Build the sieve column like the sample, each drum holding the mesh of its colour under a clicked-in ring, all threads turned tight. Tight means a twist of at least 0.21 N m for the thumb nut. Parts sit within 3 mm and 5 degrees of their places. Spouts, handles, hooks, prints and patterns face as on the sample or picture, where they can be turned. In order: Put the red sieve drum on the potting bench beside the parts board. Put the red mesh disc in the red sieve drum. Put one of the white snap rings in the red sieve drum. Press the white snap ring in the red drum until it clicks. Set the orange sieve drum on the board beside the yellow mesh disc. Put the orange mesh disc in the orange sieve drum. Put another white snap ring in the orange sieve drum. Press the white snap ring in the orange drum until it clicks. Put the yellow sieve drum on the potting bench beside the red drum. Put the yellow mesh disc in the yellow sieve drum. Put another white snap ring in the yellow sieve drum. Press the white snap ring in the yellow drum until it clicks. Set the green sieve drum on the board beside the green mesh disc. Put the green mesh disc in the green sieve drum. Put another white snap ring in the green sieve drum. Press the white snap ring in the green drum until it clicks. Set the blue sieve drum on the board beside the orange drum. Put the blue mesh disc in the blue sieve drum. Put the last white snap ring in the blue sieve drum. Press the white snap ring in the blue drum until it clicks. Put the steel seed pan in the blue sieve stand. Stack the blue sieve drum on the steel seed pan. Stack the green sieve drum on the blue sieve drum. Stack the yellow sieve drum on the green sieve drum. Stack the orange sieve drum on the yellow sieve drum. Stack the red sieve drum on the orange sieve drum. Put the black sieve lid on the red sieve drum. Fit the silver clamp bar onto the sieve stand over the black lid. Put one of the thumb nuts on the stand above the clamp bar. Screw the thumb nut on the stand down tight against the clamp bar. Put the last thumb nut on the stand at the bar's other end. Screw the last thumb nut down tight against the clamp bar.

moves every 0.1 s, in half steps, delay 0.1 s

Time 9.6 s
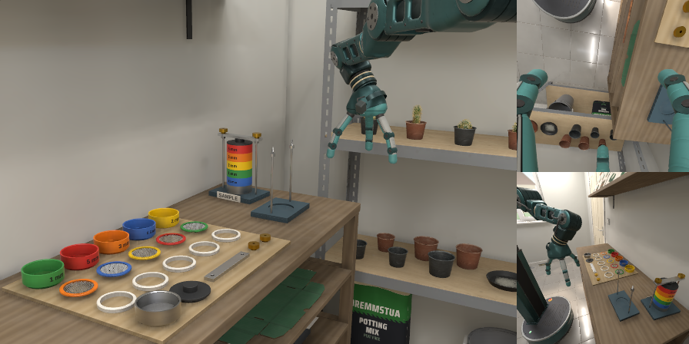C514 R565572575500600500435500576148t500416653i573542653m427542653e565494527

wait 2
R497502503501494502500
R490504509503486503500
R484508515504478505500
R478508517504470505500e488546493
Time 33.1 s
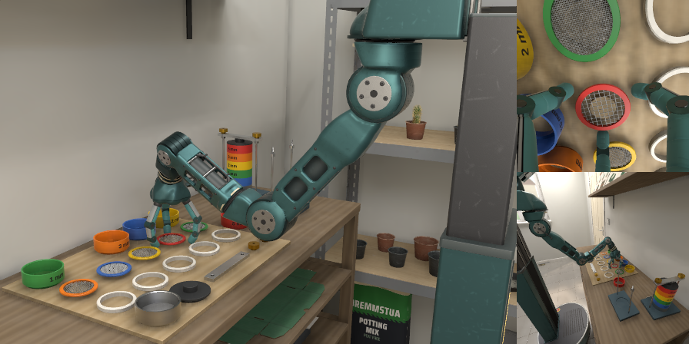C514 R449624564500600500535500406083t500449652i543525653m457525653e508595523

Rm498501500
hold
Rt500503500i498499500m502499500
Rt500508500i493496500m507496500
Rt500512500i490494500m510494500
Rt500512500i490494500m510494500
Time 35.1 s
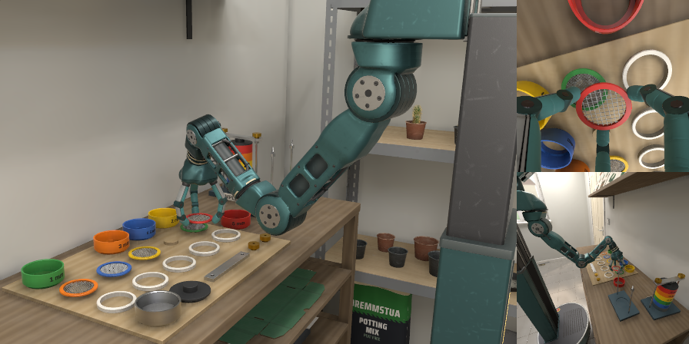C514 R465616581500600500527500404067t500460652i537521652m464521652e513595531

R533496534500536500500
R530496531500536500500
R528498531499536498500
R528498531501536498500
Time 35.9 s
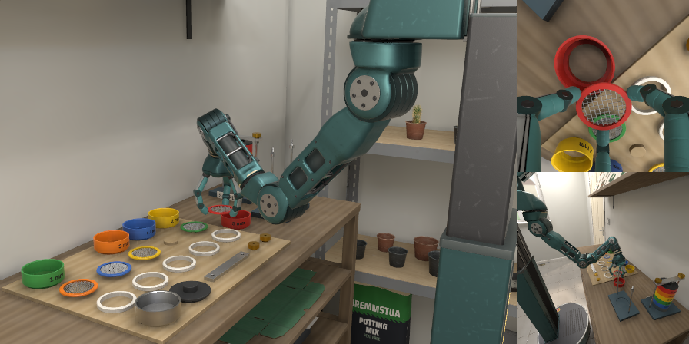C514 R478615594500600500475499403067t500460652i537521652m464521652e514592539

R536500537500534500500
R534500536500524500500
R528500529502514499500
R515500516
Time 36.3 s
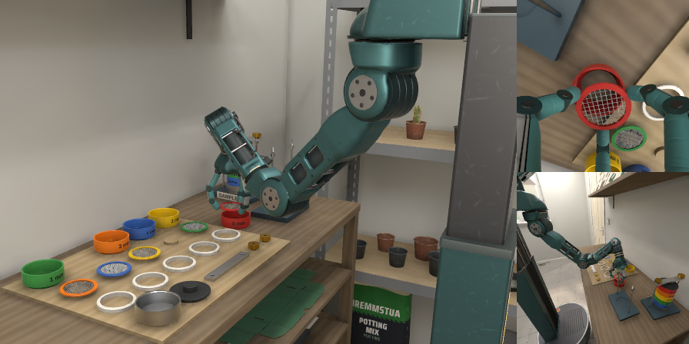C514 R485615602499600500456499410067t500460652i537521652m464521652e516590543

hold
hold
hold
hold
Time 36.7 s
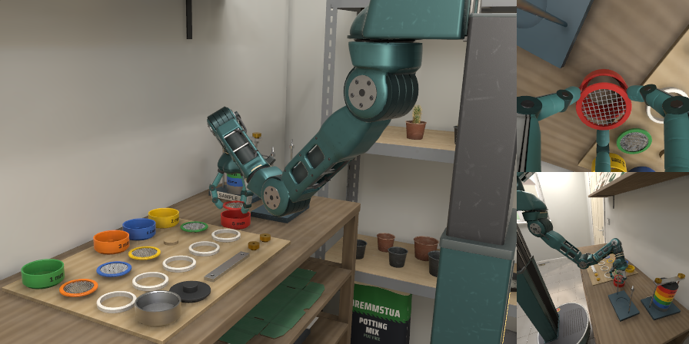C514 R486615603500600500454500411067t500460652i537521652m464521652e517590544

R500506500
R500514500
R498520501
R498518501
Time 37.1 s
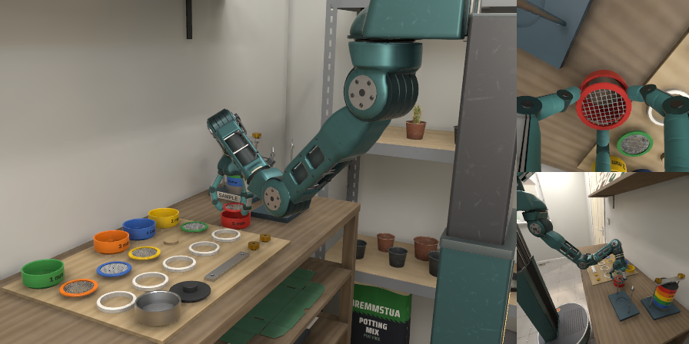C514 R486617603500600500455500411067t500460652i537521652m464521652e517590544

R499510498
hold
R500500500
hold
R500500500498500501500t500508498i489494498m511495498
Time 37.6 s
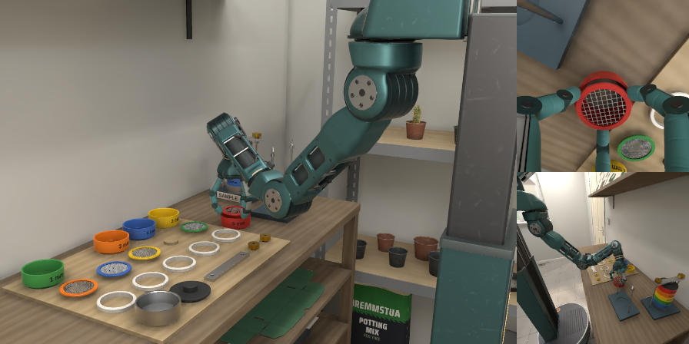C514 R486618603500600500455500411067t500460652i537521652m464521652e517591543

Rt500503499i496498499m504498499
Rt500499500i501500500m499500500
Rt500499500i501501500m499501500
Rt500498500i501501500m498501500
Rt500498500i502501500m498501500
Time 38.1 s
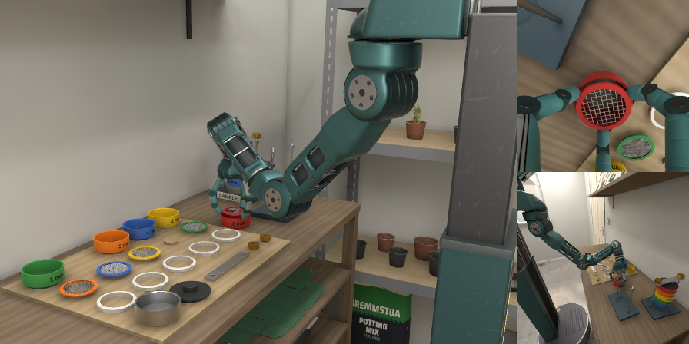C514 R486619603500600499455499411071t500458652i539522652m462522652e517591544

Rt500493500i505503500m495503500
Rt500494500
Ri502501500
hold
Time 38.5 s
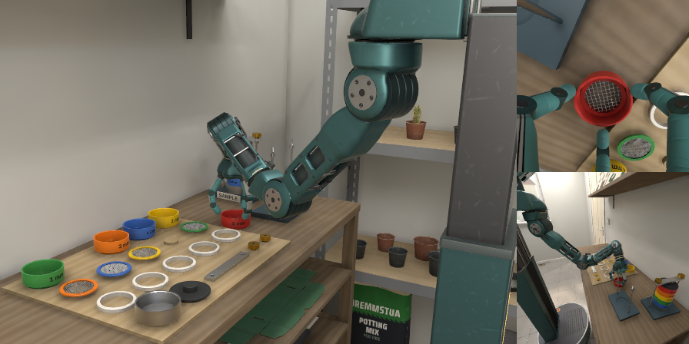C514 R486618603500600500455499411081t500452652i543525652m458524652e517591544

R500498500
R498486494
R493474485500496500500
R485476463500488500500
R478488440500478500500
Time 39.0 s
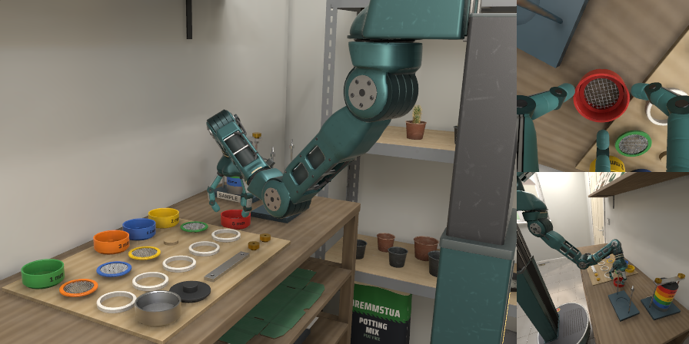C514 R486616602500600500456499410082t500451652i542525652m457525652e517591543

R472496423500470500500
R469498419500464500500
R470500423500462500500
R472500429500462500500
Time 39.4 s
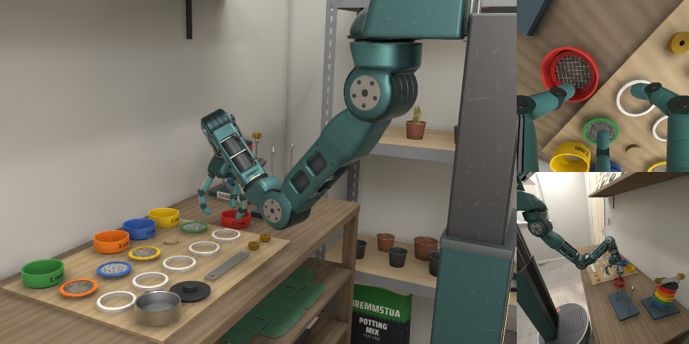C514 R480614587500600500474500403082t500451652i542524652m457525652e516595535

R476500434499462498500
R476500436498462499500
R476500436498462501500
R475500439499462502500
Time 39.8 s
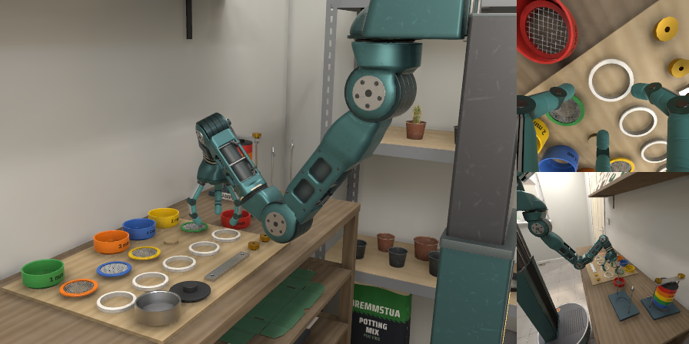C514 R475614573500600500502500400082t500451652i542524652m457525652e517599527

R475502439500462500500
R475502439500462500500
R476504434498462501500
R475504432498462501500
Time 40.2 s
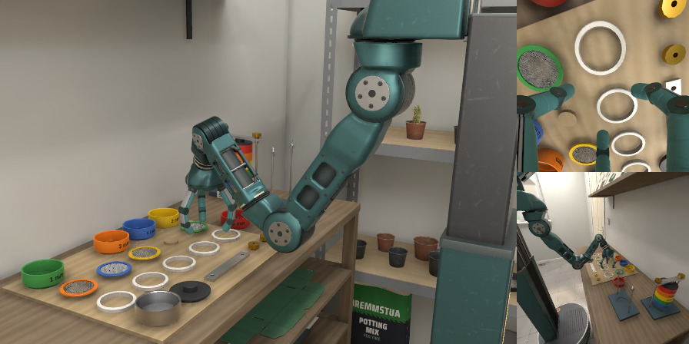C514 R469614560500600500530500405082t500451652i542524652m457525652e517601520

R473506431500462500500
R472506427500462500500
R469508419498464501500
R469508419498470501500
